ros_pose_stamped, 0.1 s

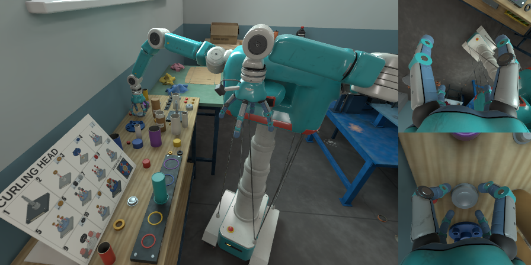R 85 -761 24, 1 1 -100, 33 95 1, 67, tips 0 -40 123, 40 0 123, 0 40 122, -40 0 123. L 418 -23 356, 0 0 -100, 0 -100 0, 126, tips 0 73 123, 73 0 123, 0 -73 123, -73 0 123. Base. Camera 930 87 663, -73 -37 -57, -46 89 2
right_pose: {position: {x: 0.0846, y: -0.7612, z: 0.0245}, orientation: {x: 0.165, y: 0.986, z: 0.004, w: 0.004}}
right_gripper: {position: 0.0669}
right_thumb: {thumb_x: 0.0000, thumb_y: -0.0403, thumb_z: 0.1227}
right_index: {index_x: 0.0399, index_y: 0.0000, index_z: 0.1228}
right_middle: {middle_x: 0.0000, middle_y: 0.0400, middle_z: 0.1224}
right_ring: {ring_x: -0.0399, ring_y: 0.0000, ring_z: 0.1227}
left_pose: {position: {x: 0.4180, y: -0.0229, z: 0.3558}, orientation: {x: -1.000, y: 0.000, z: 0.001, w: 0.000}}
left_gripper: {position: 0.1261}
left_thumb: {thumb_x: 0.0000, thumb_y: 0.0727, thumb_z: 0.1231}
left_index: {index_x: 0.0728, index_y: 0.0000, index_z: 0.1231}
left_middle: {middle_x: 0.0000, middle_y: -0.0728, middle_z: 0.1231}
left_ring: {ring_x: -0.0728, ring_y: 0.0000, ring_z: 0.1231}
base: {forward: 0.0000, left: 0.0000, turn_left: 0.000}

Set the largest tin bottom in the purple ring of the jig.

right_pose: {position: {x: 0.0850, y: -0.7612, z: 0.0165}, orientation: {x: 0.165, y: 0.986, z: 0.003, w: 0.004}}
right_gripper: {position: 0.0674}
right_thumb: {thumb_x: 0.0000, thumb_y: -0.0405, thumb_z: 0.1228}
right_index: {index_x: 0.0402, index_y: 0.0000, index_z: 0.1229}
right_middle: {middle_x: 0.0000, middle_y: 0.0404, middle_z: 0.1224}
right_ring: {ring_x: -0.0403, ring_y: 0.0000, ring_z: 0.1228}
left_pose: {position: {x: 0.4177, y: -0.0225, z: 0.3560}, orientation: {x: -1.000, y: 0.000, z: 0.001, w: 0.000}}
